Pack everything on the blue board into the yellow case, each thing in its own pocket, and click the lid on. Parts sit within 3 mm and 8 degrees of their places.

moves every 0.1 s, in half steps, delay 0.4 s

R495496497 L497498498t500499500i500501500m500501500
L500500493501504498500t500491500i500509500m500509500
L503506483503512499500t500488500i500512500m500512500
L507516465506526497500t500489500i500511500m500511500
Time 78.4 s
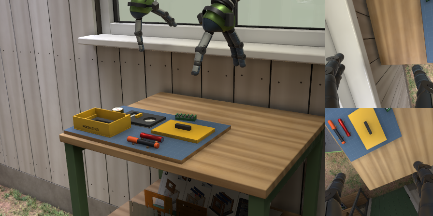C518 R534553502500600500583500556126t500425646i512574647m488574647e483467463 L494545598540588527427548451126t500575645i512426647m488426647e412483543

L513528443509542496500t500489500i500511500m500511500
L513538422512558495500t500489500i500511500m500511500
L513542403513570494500t500489500i500511500m500511500
L506546395515578495500t500489500i500511500m500511500
L500548391516582496500t500489500i500511500m500511500
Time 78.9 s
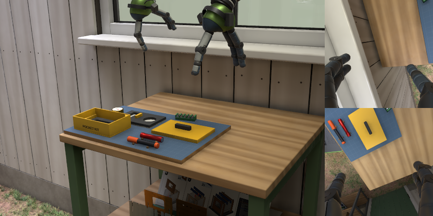C518 R534553502500600500583500556126t500425646i512574647m488574647e484467463 L495548594544587524423550461104t500561646i512440647m488440647e411485540

L491548390517584499500t500489500i500511500m500511500
L482546389518584501500t500489500i500511500m500511500
L473544391519584504500t500489500i500512500m500512500
L465544394520584505500t500488500i500512500m500512500
L456542397521584508500t500488500i500512500m500512500
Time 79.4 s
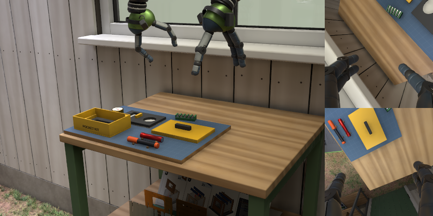C518 R534553502500600500583500556126t500425646i512574647m488574647e484467463 L497556576554584509416554504074t500546646i512455647m488455647e406492532

L449542402523584509500t500487500i500513500m500513500
L440538409522584510500t500498499i500502499m500502499
L434538415523586511500t500489497i500508498m500508498
L428534421524584514500t500495500i500505500m500505500
L424532427526584515500t500491498i500507499m500507499
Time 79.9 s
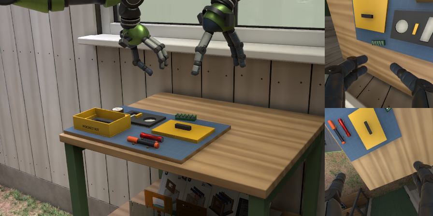C518 R534553502500600500583500556126t500425646i512574647m488574647e484467463 L491565554550586489432547557039t500529646i512472647m488472647e396499521

L419528436528584516500t500483494i500514496m500514496
L417526444529582517500t500497499i500502499m500502499
L415522455531582518500t500493497i500507498m500507498
L416518462533580519500t500510504i500494503m500494503
L419512473532578521500
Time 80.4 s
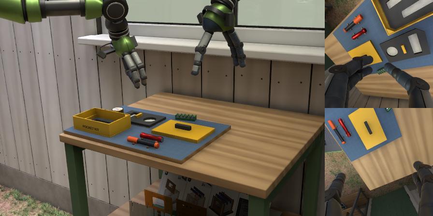C518 R534553502500600500583500556126t500425646i512574647m488574647e484466463 L478573538532593479474530592018t500517644i512482646m488482646e383504513

L422508479532574521500
L435502487528562516500
L451500492521546512500
L470500496514528508500
hold
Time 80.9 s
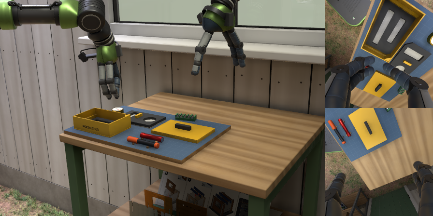C518 R534553502500600500583500556126t500425646i512574647m488574647e484466463 L459577529507599491530507595019t500518645i512483647m488483647e365507508

hold
L497498498
hold
hold
hold
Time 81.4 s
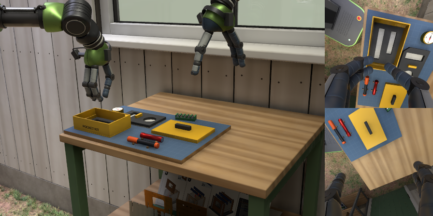C518 R534553502500600500583500556126t500425646i512574647m488574647e484466463 L453577529500600500550500587020t500519645i512482647m488482647e359507507

hold
hold
L497498498
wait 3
B500499499
B502491496
B506477491
B510462486
B512453482
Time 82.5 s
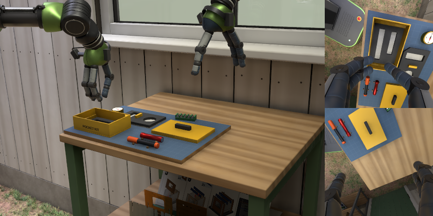C518 R534553502500600500583500556126t500425646i512574647m488574647e484466463 L453577528500600500550500587020t500519645i512482647m488482647e359507507

B512450480
B511452481
B509461485
B506475491
hold
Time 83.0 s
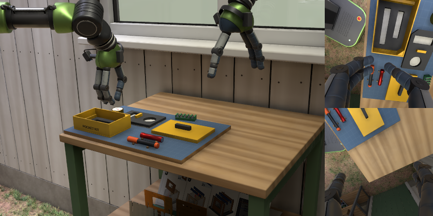C518 R546553487500600500585500553126t500425646i512574647m488574647e496466449 L466577516500600500553500585020t500519645i512482647m488482647e372507498

hold
hold
hold
hold
hold
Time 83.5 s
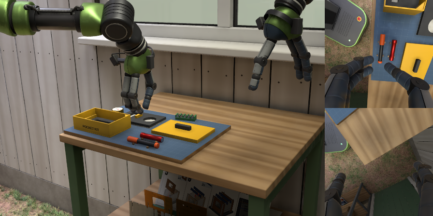C518 R562554465499600501587500549126t500425646i512574647m488574647e508467431 L483577498499600501557500582020t500519645i512482647m488482647e386507486

hold
hold
hold
hold
hold
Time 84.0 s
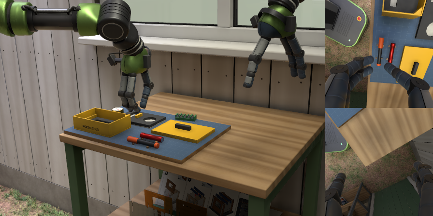C518 R561553466500600500587500549126t500425646i512574647m488574647e508466432 L482577499500600500557500582020t500519645i512482647m488482647e387507486

hold
hold
hold
R497504498e503500502 L498504499
R494516499e503514502 L498518499e503520499
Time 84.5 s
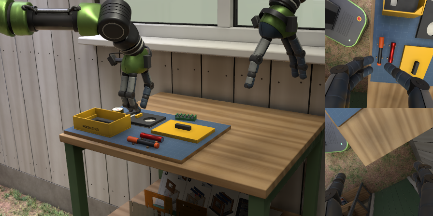C518 R561553467500600500587500549126t500425646i512574647m488574647e508466432 L482577499500600500557500582020t500519645i512482647m488482647e387507486

R494532499e503530502 L497536501e503536499
R496542500e503542502 L497546501e503546499
R497542498e503540502 L498542499e503546499
Re503526502 L498528499e503532499
hold
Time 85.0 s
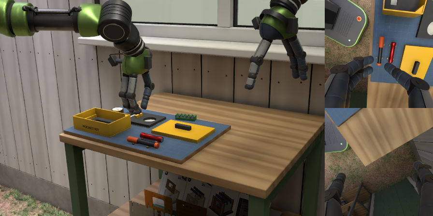C518 R561555466500600500587500549126t500425646i512574647m488574647e508468432 L482579499500600500557500582020t500519645i512482647m488482647e387510486

hold
hold
hold
hold
R497498498
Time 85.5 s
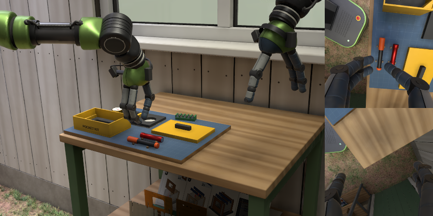C518 R561561466500600500587500549126t500425646i512574647m488574647e508474432 L482585499500600500557500582020t500519645i512482647m488482647e387515486

L500502500
R497498498 L504520500
L508544502500502500500
L508564502
L503572502
L500562500
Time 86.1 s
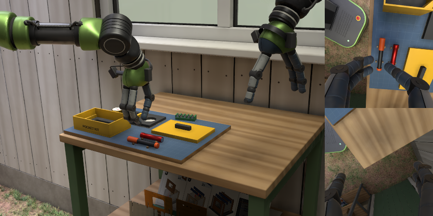C518 R561561466500600500587500549126t500425646i512574647m488574647e508475432 L482585499500600500557500582020t500519645i512482647m488482647e387515486

L498548499
L498532499
L498522499
L497512501
hold
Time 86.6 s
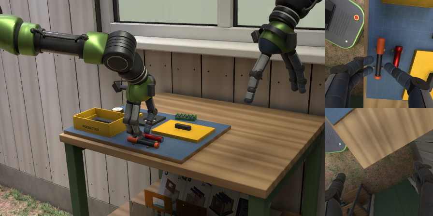C518 R561562466500600500587500549126t500425646i512574647m488574647e508474432 L483597500499600500557500582020t500519645i512482647m488482647e391515486

hold
hold
Lt500497500i500504500m500504500
Lt500496500i500505500m500505500
Lt500495500i500506500m500506500
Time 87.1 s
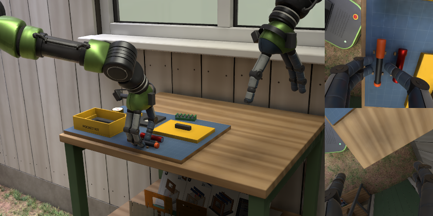C518 R561561466500600500587500549126t500425646i512574647m488574647e508474432 L483601500500600500557500582020t500519645i512482647m488482647e392515486

Lt500495500i500506500m500506500
Lt500495500i500506500m500506500
Lt500499499i500502499m500502499
Lt500495498i500504498m500504498
L498500499t500491496i500507496m500507496
Lt500489495i500508496m500508496
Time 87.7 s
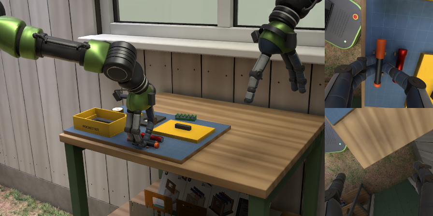C518 R561561466500600500587500549126t500425646i512574647m488574647e508474432 L483601500500600500557500582010t500514646i512487647m488487647e392515486

L498492499t500490496
L498482499t500490496i500508497m500508497
L498464499
L497448501
L489438507499500502500
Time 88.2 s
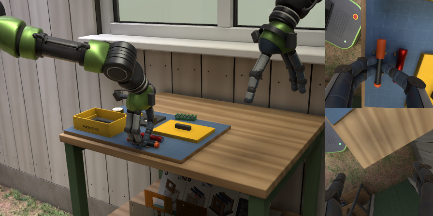C518 R561561466500600500587500549126t500425646i512574647m488574647e508474432 L483601500500600500557500582008t500513645i512488646m488489646e392515486

L480438518496500502500
L459450538490500506500
L436466562485500510500
L417480581480500514500
L405490595479500516500
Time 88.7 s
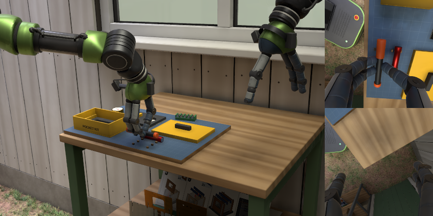C518 R561561466500600500587500549126t500425646i512574647m488574647e508474432 L483593500500600500557501582008t500513645i512488646m488489646e390515486

L399496601478500517500
L398498602476500516500
L403498594479500516500
L413500584482500515500
L436502562487500511500
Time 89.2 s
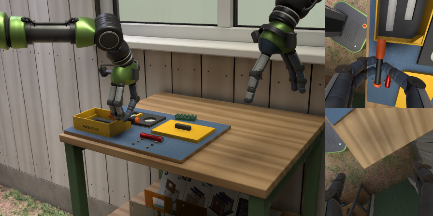C518 R561561466500600500587500549126t500425646i512574647m488574647e508474432 L467588516491599486557517581008t500513645i512488646m488489646e381515484

L458506540491500507500
L477506519
hold
hold
hold
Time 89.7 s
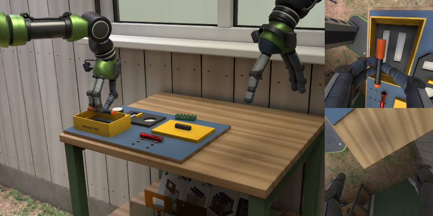C518 R561561466500600500587500549126t500425646i512574647m488574647e508474432 L452588531483595474554531578008t500513645i512488646m488489646e382515482

hold
L498512499501502503500
L497526498502502504500
L497534498
L497534498
L498530499
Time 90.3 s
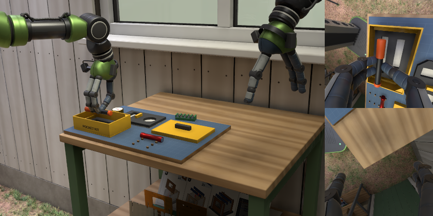C518 R561561466500600500587500549126t500425646i512574647m488574647e508474432 L450589532482595473554532578008t500513645i512488646m488489646e382515482

L497524498
L498518499
L498514499
hold
hold
